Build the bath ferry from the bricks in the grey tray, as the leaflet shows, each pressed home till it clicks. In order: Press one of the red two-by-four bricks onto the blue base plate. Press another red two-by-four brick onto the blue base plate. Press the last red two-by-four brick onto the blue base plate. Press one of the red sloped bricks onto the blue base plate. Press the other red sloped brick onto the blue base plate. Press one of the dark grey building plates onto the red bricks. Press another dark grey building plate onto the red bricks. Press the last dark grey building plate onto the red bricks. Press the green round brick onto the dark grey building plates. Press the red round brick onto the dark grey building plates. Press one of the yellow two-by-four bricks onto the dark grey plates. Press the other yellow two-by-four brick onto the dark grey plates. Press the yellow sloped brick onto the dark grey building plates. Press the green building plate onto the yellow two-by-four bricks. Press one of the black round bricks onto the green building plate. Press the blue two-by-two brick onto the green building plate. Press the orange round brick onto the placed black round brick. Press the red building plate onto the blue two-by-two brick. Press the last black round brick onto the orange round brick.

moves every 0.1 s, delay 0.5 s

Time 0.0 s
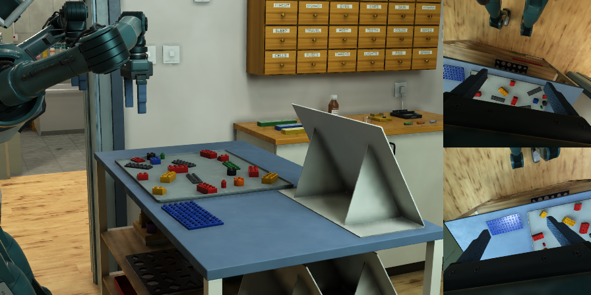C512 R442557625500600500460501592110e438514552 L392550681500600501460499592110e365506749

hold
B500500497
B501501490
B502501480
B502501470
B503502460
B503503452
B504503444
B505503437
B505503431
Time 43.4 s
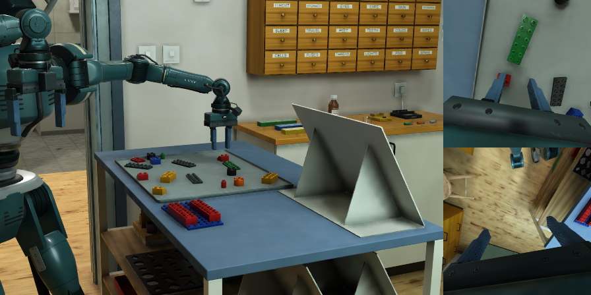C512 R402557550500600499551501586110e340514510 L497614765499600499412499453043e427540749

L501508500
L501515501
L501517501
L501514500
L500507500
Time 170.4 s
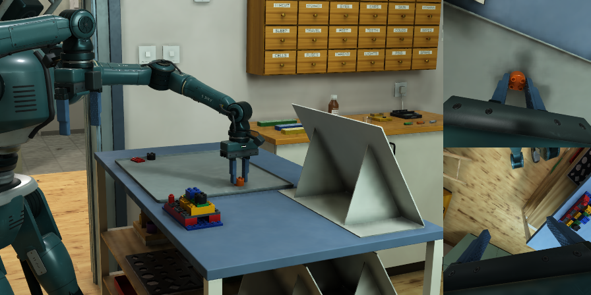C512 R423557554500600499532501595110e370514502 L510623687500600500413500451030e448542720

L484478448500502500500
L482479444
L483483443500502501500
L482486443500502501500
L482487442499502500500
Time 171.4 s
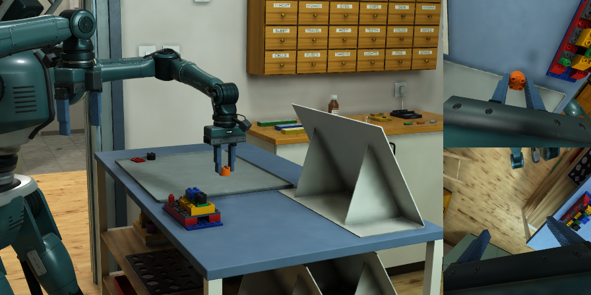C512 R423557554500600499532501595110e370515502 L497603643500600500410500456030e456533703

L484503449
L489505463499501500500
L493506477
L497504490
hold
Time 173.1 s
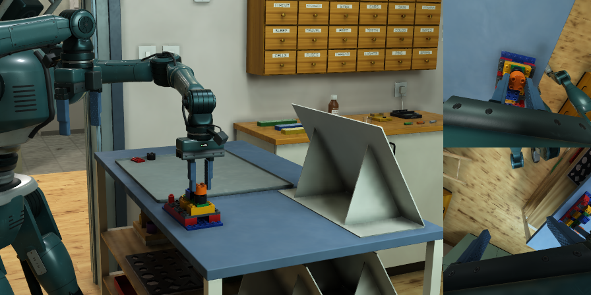C512 R423557554500600499532501595110e370514502 L485604600500600500409500460030e459534669

L500509501
L500512501
L500513500
L500512501
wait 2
L500506501
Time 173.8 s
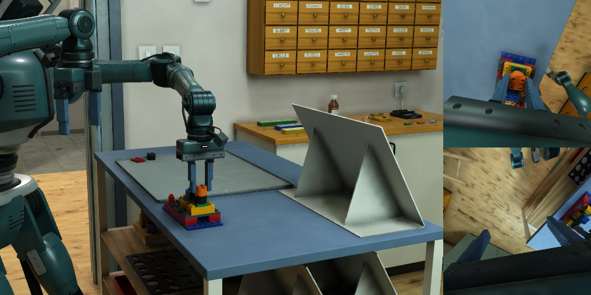C512 R423557554500600499532501595110e370514502 L485605600501600499409500459030e459535669

L500501501501500501510
L500500501501500501508
hold
L499499500
hold
hold
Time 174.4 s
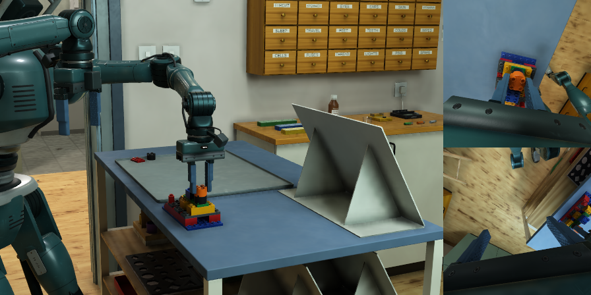C512 R423557554500600499532501595110e370514502 L485605600500600500409500460031e459535669

hold
L500490501
L500480504500500500506
L497479515
L495484530500499500500
L493488546500498500500e500487547
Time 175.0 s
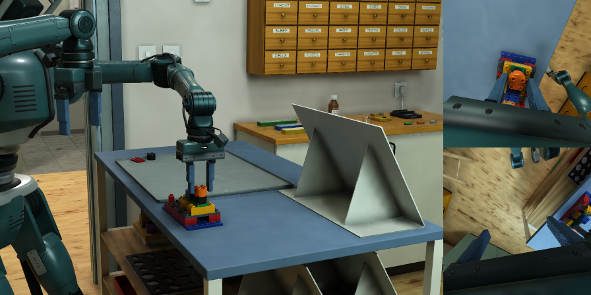C512 R423557554500600499532501595110e370514502 L485605600500600500409500459038e459535669

L490491557500498500500e496487557
L488496563500498500500
L487500564500497500500
L487502564501497500500
L486503564501497501500
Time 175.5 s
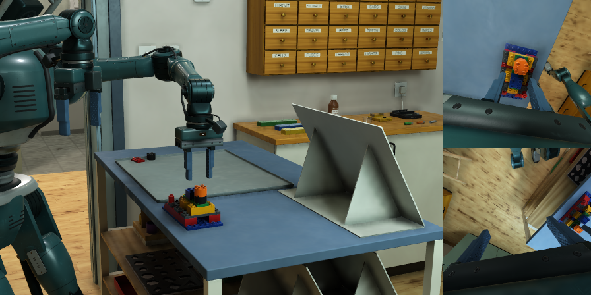C512 R423557554500600499532501595110e370514502 L483596610500600500409500458044e459528682

L485503564501497501500
L484504564501497500500
L484505563501497500500
L482505564501497501500
L481506563501497501500
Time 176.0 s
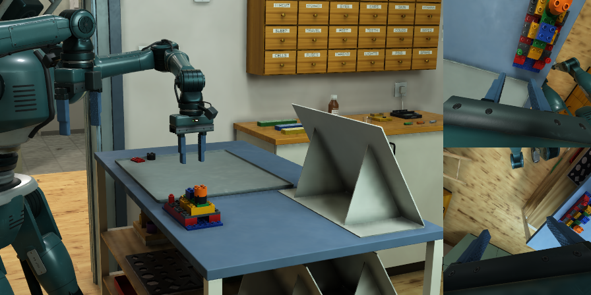C512 R423557554500600499532501595110e370514502 L476595643501600499411500454044e450527716

L480506562501497500500
L479506561501497500500
L477507562501497501500
L476508561500497501500e435523519
L475508560500497500500
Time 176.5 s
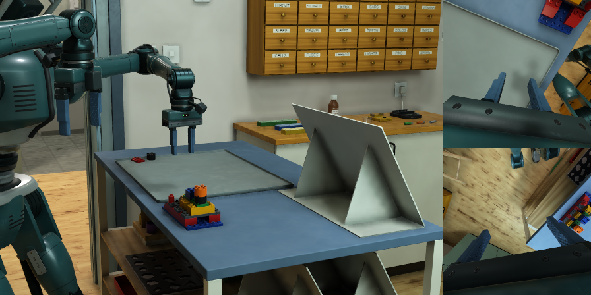C512 R423557554500600499532501595110e370514502 L465597681500600500414500449044e426534744

L474508559501497500500
L471509559501497501500
L471510557501497501500e445512496
L470510557501498500500e449509492
L469511555500498500500e455505490
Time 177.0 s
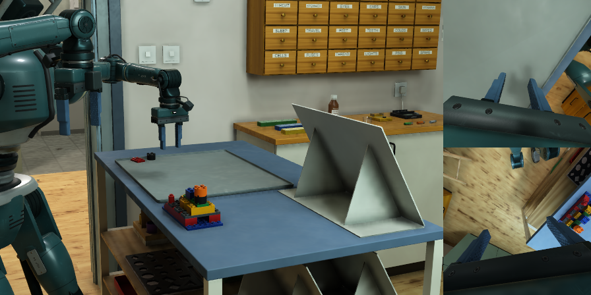C512 R423557554500600499532501595110e370514502 L452601713501600499417500444044e391546757

L466514554500497500500e460503488
L467518550501497500500e467503488
L471520542e476502490
L479518530e485503493
L487515519501499500500
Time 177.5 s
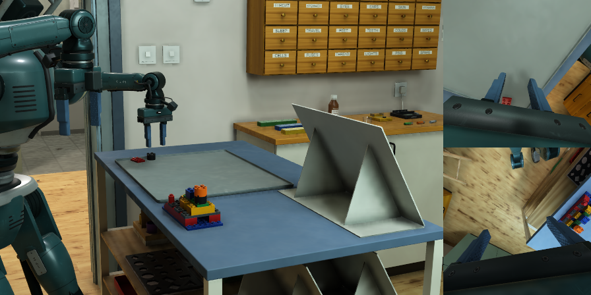C512 R423557554500600499532501595110e370514502 L438606741500600499420500441044e362551754

L494508508
hold
L500500500
hold
L501502499
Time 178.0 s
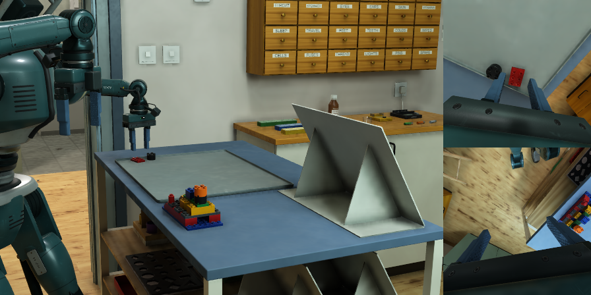C512 R423557554500600499532501595110e370514502 L423615763500600500422500438044e349553749

L502509496
L503516494e506497503
L503518495e506492504
L501516498
L500510500
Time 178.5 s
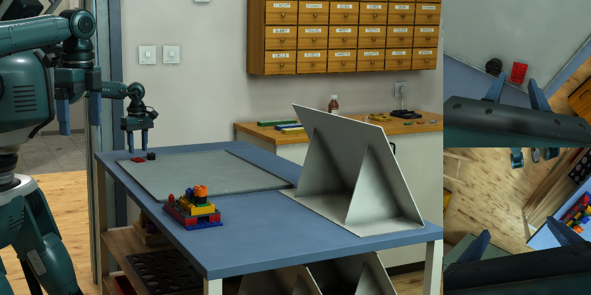C512 R423557554500600499532501595110e370514502 L422617764500600500422500437044e349553749

hold
hold
L500500500500500500478
L500500500
hold
